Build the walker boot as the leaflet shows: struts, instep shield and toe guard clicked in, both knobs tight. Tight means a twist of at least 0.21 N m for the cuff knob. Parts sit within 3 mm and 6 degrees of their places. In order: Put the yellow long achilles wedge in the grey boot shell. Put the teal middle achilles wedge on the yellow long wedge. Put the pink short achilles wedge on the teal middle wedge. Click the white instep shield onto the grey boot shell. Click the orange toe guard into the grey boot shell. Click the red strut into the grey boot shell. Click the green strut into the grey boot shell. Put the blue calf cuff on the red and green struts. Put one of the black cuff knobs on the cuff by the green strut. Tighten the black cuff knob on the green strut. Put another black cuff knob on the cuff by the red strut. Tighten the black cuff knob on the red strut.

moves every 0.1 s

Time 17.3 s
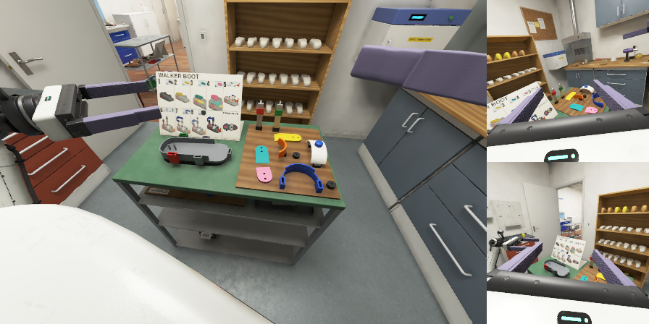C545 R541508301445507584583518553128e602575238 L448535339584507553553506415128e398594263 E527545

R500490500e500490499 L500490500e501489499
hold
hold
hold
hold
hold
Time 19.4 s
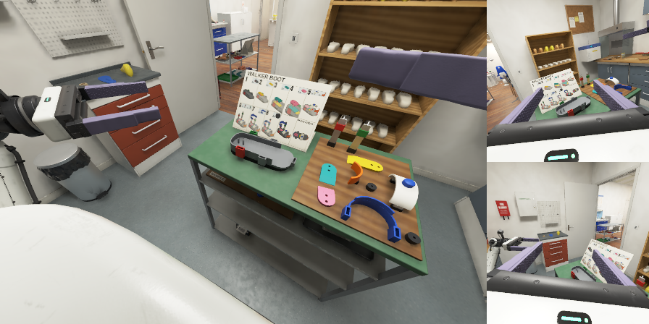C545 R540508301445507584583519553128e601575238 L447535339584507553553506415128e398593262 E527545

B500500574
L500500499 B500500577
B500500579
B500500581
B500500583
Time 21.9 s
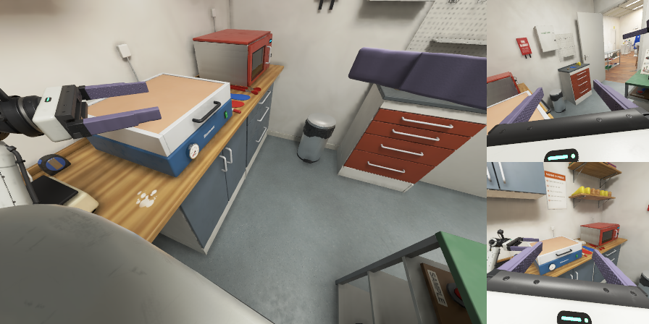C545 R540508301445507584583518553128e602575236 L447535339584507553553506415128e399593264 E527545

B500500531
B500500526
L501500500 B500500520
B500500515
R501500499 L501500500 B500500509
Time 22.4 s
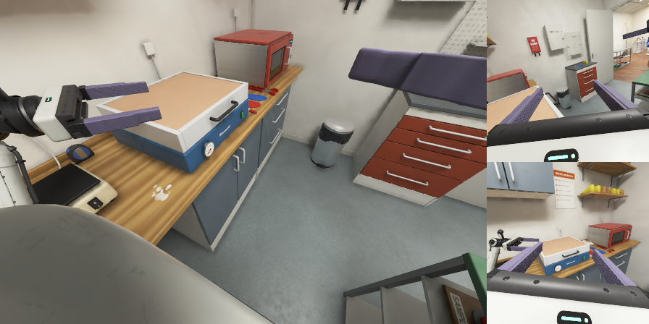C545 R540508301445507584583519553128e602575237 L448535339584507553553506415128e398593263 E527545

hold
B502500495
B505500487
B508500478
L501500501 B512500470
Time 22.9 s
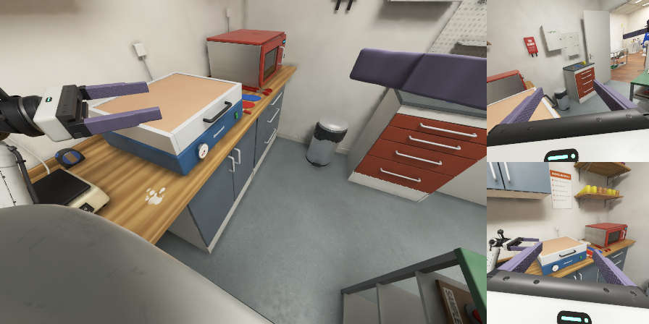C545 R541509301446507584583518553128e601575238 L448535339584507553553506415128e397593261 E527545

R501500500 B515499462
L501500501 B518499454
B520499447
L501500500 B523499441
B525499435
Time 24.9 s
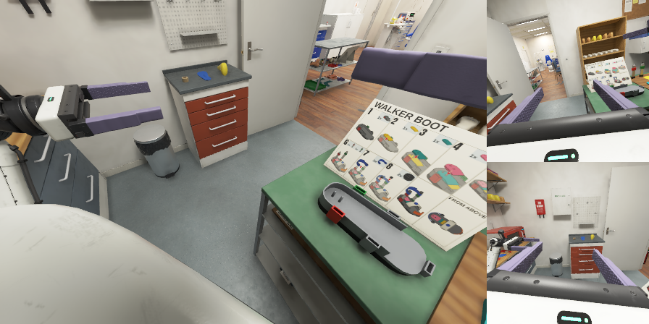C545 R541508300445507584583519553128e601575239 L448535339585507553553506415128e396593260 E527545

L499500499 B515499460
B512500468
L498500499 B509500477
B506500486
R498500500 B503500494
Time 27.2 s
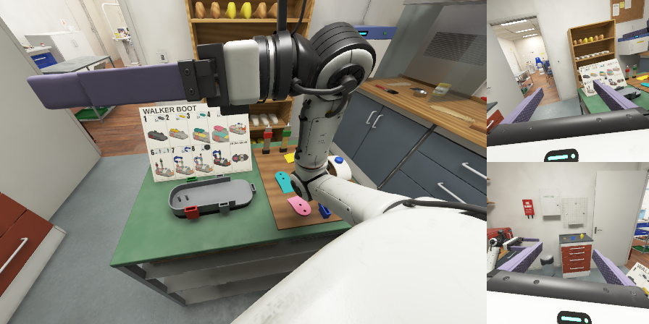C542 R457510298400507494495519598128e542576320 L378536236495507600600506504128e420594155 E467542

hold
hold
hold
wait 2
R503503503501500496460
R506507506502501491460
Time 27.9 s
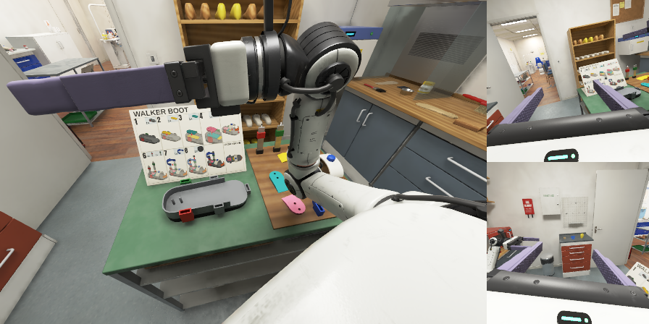C541 R456510297401509491493518598128e540575322 L377536233493507600600506507128e421594153 E465542

R510513511503501485460
R514519516505501480460
R521523522507502475473
R526526525508502471500e528450520
R530528529509502470500e541446516
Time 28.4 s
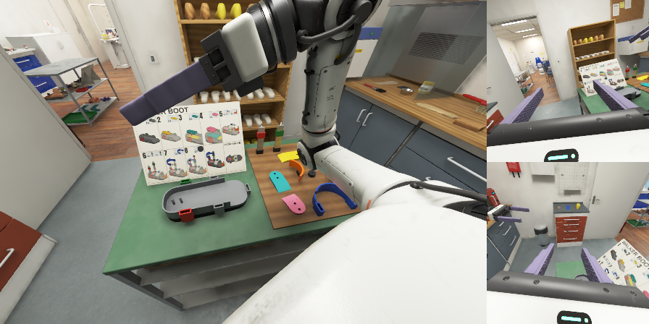C541 R465521307412548497501508600070e549556332 L377536233493507600600506507128e422594153 E465542

R534530533509502470500e545448509
R538531537510502470500e544454503
R541532541510502471500e542458497
R544532544511502474500e541466492 Le501499500
R546531546511501477500e540474488
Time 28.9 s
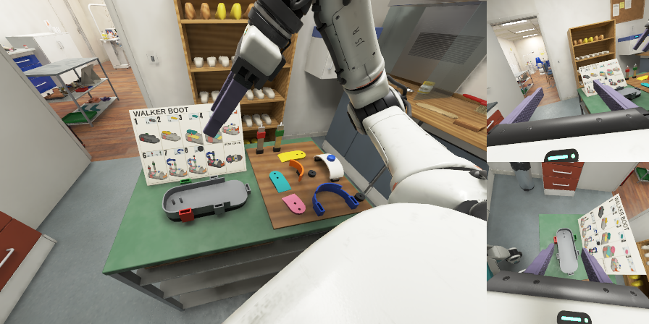C541 R485538328449585513504487599070e573532333 L377536233493507600600506507128e421594153 E465542

R546531547509500480500e537482486
R545530547508499483500e531494487
R545528546507498487500e526506488
R544528546506498489500e524510488
R542530545505498491500e526511486
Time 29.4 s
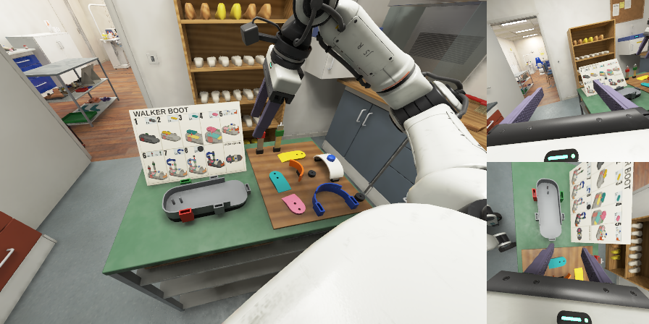C541 R510554353475593525496473596070e590530325 L377536233493507600600506507128e421594153 E465542

R540533543503498493500e523509486
R538536541501497493500e520507486
R537539539500497494500
R536542538499497494500
R536543537498497493500
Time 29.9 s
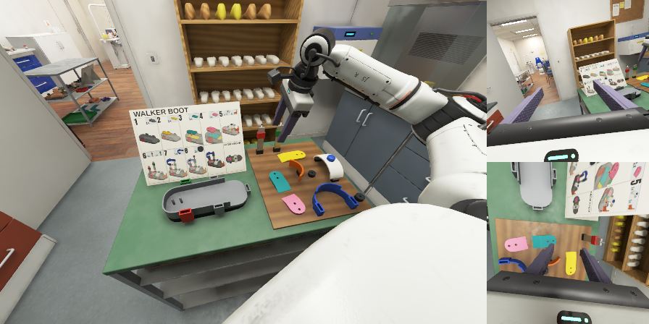C541 R531575376486596525487473595070e600534319 L377536233493507600600506507128e422594153 E465542

R535544536496497492500
R534545535495498491500
R534546535494498489500
R533546533493498487500
R529543528493498487500
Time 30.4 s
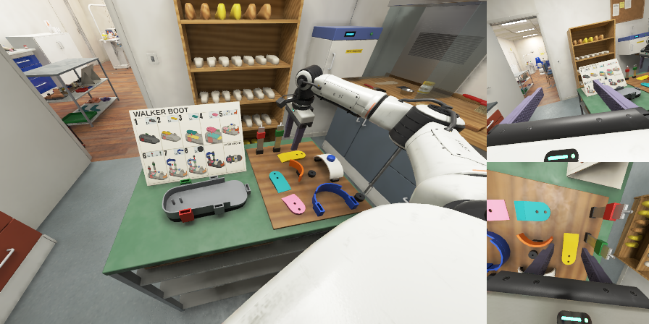C541 R551599395503599513479488597070e591540324 L377536233493507600600506507128e422594153 E465542

R524537524493498488500
R517527517495499490500
R510518511498499493500
R503509506500499496500
hold
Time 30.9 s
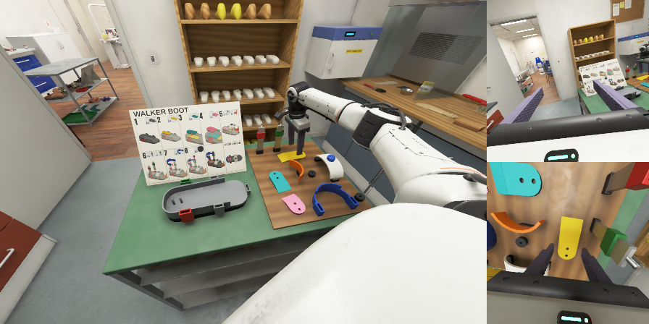C541 R560612403518598504475500597070e577543331 L377536233493507600600506507128e422594153 E465542

hold
hold
R500500500
hold
R500503500
R500509500
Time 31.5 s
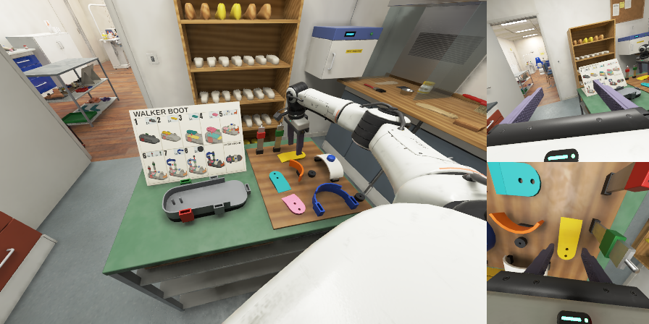C541 R560613403519598505475500597070e577544331 L377536233493507600600506507128e422594153 E465542

R501516500
R501521500
R501520500
R500516500
R500510500500501500500
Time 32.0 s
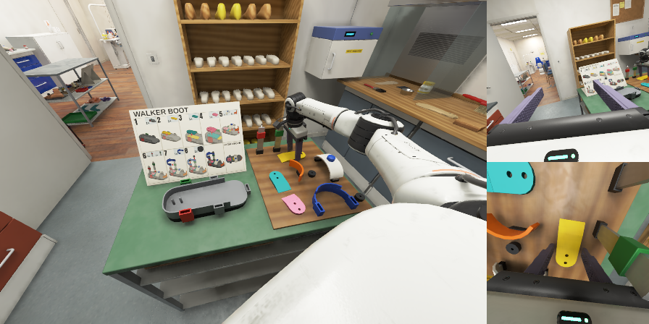C541 R561622403519598505475500597070e576547330 L377536233493507600600506507128e422594153 E465542

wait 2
R500500500
hold
R500500500500500500460
R500500500500500500460
R500500500500500500460
R500500500500500500460
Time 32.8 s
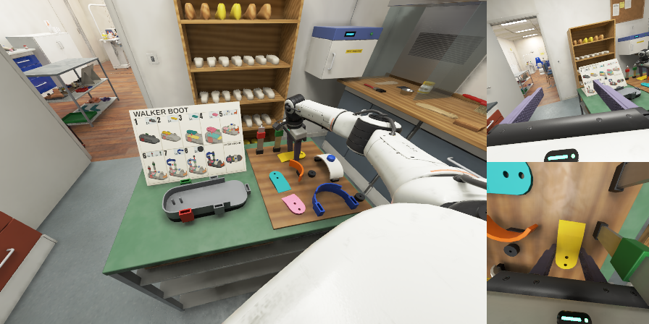C541 R560623403519598505476500597057e575548330 L377536233493507600600506507128e422594153 E465542

R500500500500500500490
R500500500500500500490
R500495500500500500490
R499487500
R497474500501501501500
R495461499502503501500
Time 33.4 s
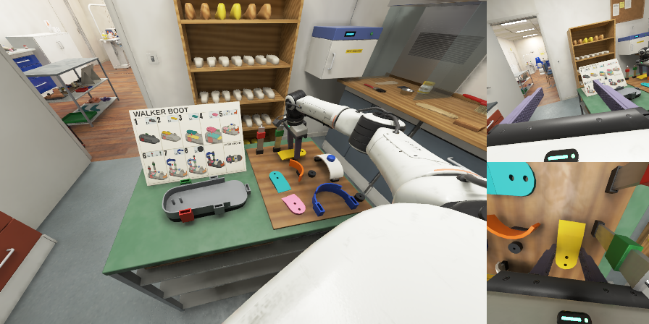C541 R560619403518598505476500597057e577545330 L377536233493507600600506507128e422594153 E465542

R491451495504507502500
R483444491507513505500
R475445487509519508500
R468452483510523510500
R464461481510526511500
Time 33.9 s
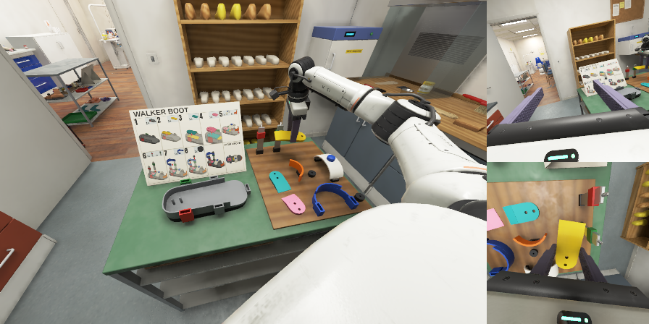C541 R549589397510598516505483599057e586538327 L377536233493507600600506507128e422594153 E465542

R463470480509527512500
R463477479508528513500
R463483479506528514500
R462488479504528514500
R461491479503528514500e497498502
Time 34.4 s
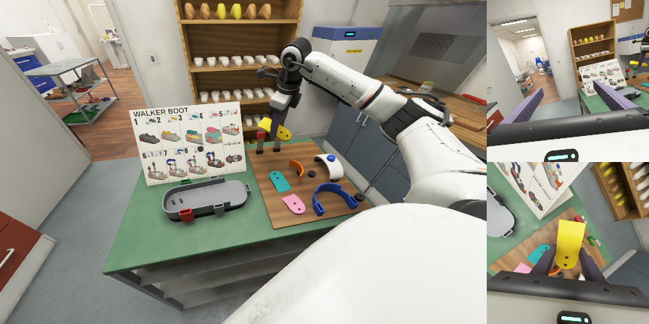C541 R529577386498596528558478579057e588537326 L377536233493507600600506507128e421594153 E465542

R462495478502528514500e494500503
R462497477500528515500
R462499477498528515500
R462500477496528514500
R463501476495528513500
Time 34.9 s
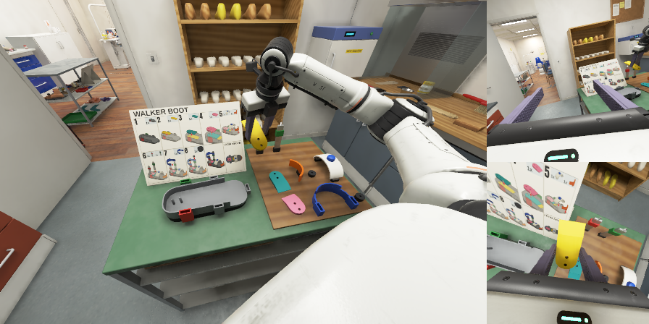C541 R508575373489594531593499538057e582538329 L377536233493507600600506507128e421594153 E465542

R463502476494528513500
R462504476493528512500
R462507476492529511500
R463511476490529511500
R464514476489528510500
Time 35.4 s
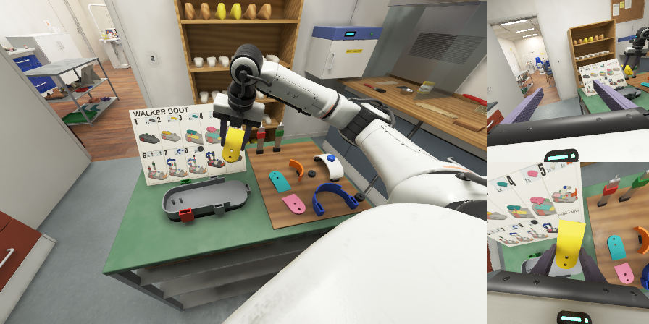C541 R490578361484595526597520489057e568543333 L377536233493507600600506507128e422594153 E465542

R464517476489528509500
R463520475488528508500
R464522475487528506500
R465524475487528505500
R465526475487528504500
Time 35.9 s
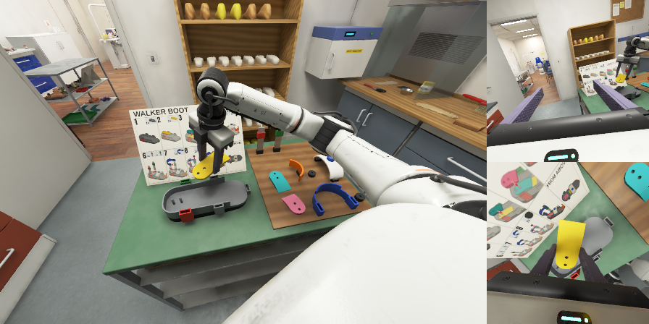C541 R470588348481597514574523437057e551551333 L377536233493507600600506507128e421594153 E465542

R465528475486527503500
R467528477486526502500
R471527479488523500500
R477522483490518500500
R484516489493513500500
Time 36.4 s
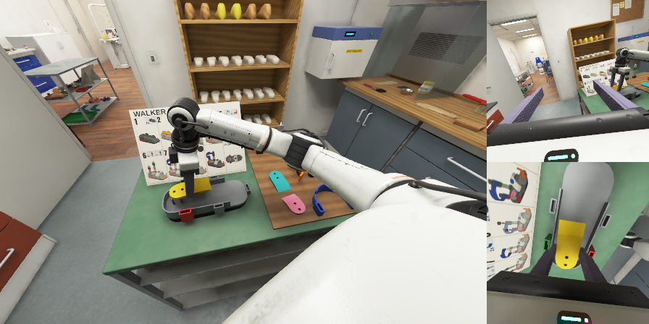C541 R452604334482598497533504406057e536559329 L377536233493507600600506507128e422594153 E465542

R491509494496507500500
R496503497499503500500
hold
R501500500
hold
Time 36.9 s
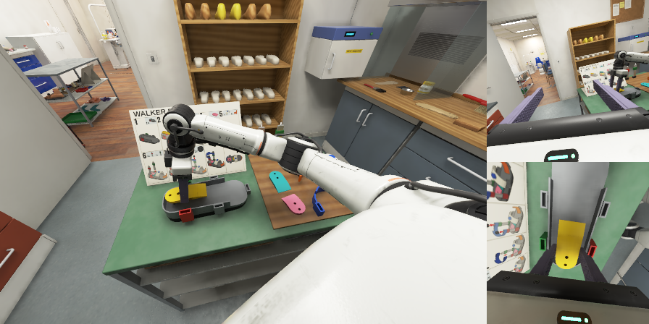C541 R450607332482598495526500403057e534561328 L377536233493507600600506507128e421594153 E465542

R500501500
R499503500
R499505500
R499506501
R500506501499500500500
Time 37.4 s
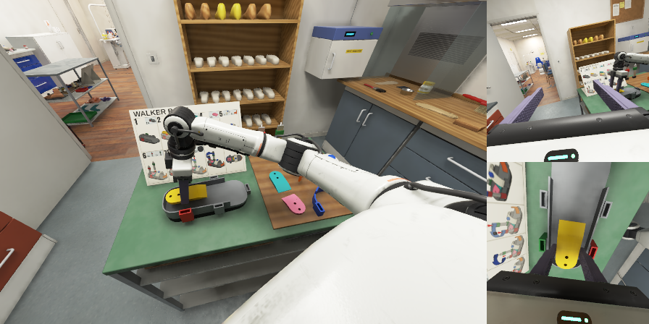C541 R449608333482598495526500403057e534561328 L377536233493507600600506507128e421594153 E465542

R500506500
R500505500
R500505500
R500505500
R500506500
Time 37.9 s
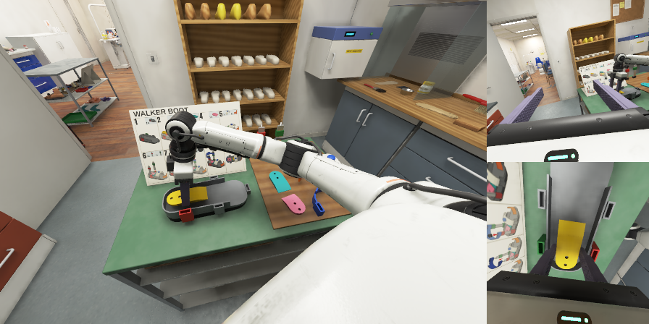C541 R449612333482598494526499403057e534563327 L377536233493507600600506507128e421594153 E465542

R500506500
R500505500
R500505500
R500506500
R500506500
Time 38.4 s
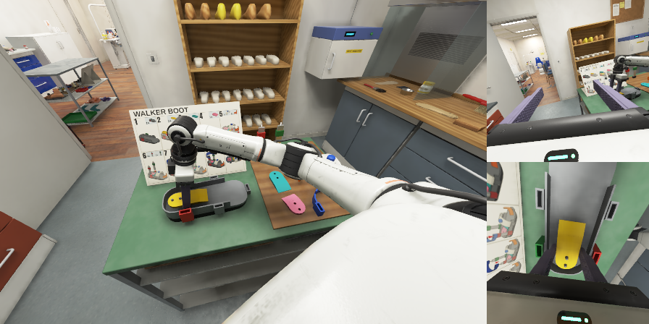C541 R449615333482598495526500403057e534564327 L377536233493507600600506507128e421594153 E465542

R500505500
R500505500
R500505500
R500504500
hold
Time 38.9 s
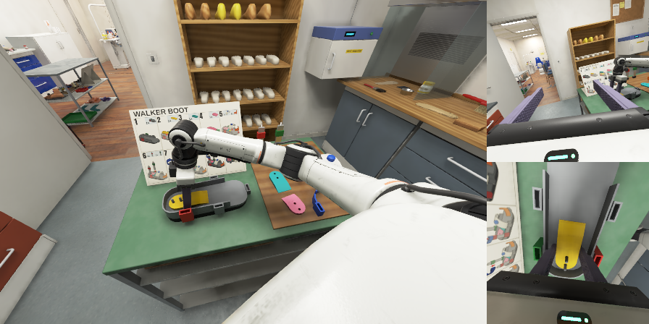C541 R449617333482598495526500403057e535565326 L377536233493507600600506507128e421594153 E465542

hold
R500502500500500500513
hold
hold
hold
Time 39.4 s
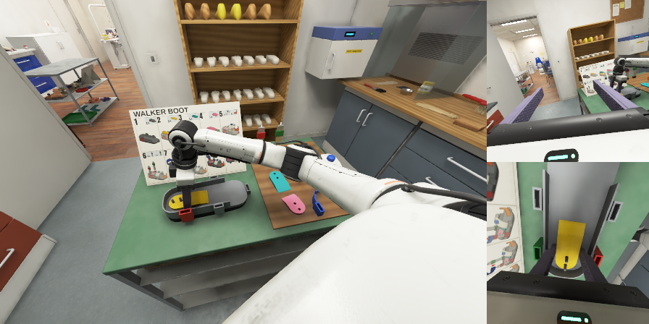C541 R449618333482598495526500403069e535565326 L377536233493507600600506507128e421594153 E465542

hold
hold
R500498500
R499490499
R500480499
R503468501502498501500
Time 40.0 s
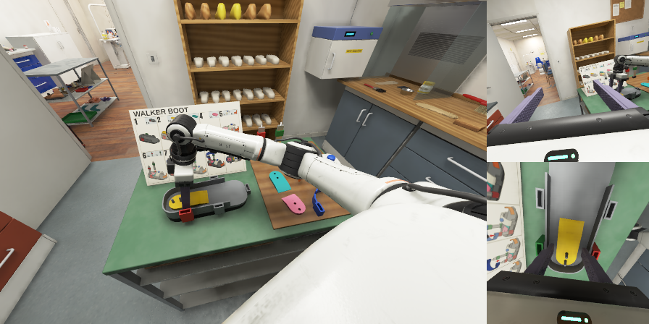C541 R449612332481598495526500404070e534563327 L377536233493507600600506507128e422594153 E465542

R510461505505495502500
R525465511513487502500
R539474516519480502500
R547483518520477500500
R551490519519475497500e555487504
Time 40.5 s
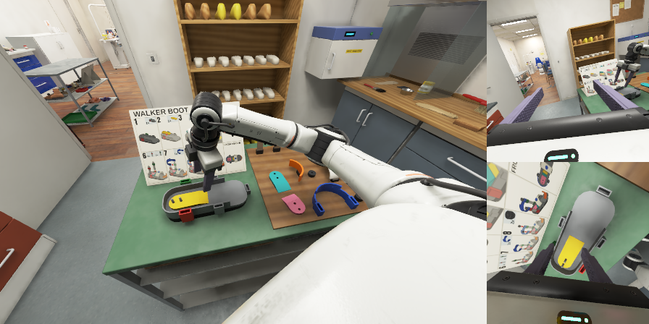C541 R467596340476596517554528421070e551556332 L377536233493507600600506506128e421594153 E465542

R554496519517473494500e556485499
R556498519514473491500
R557500519512473489500
R557502518510472487500
R558506518509472486500
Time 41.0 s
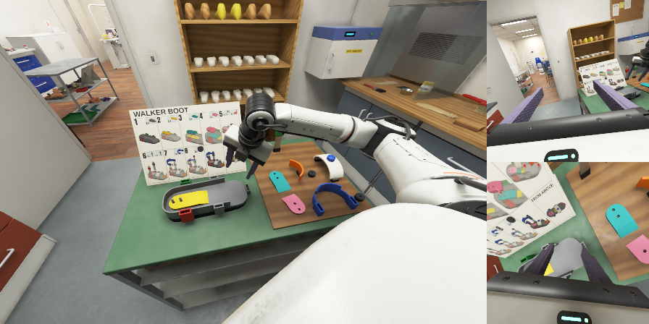C541 R498596350481594530590529467070e581549328 L377536233493507600600506506128e422594153 E465542

R558511518508472485500
R559517518507472485500
R558521518506472486500
R553523516507474489500
R545523515507477491500
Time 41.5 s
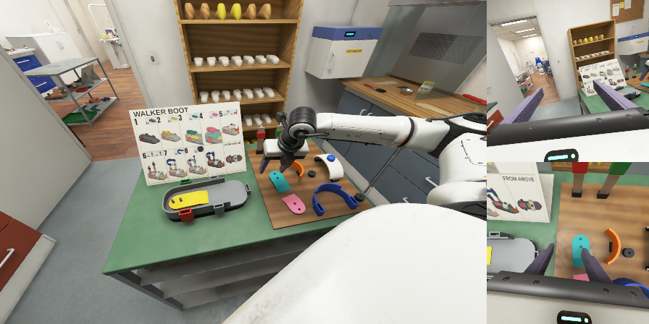C541 R526605359487593534599508514070e606539313 L377536233493507600600506506128e422594153 E465542

R533518511506483493500
R521512507505490496500
R510506503503495499500
hold
hold
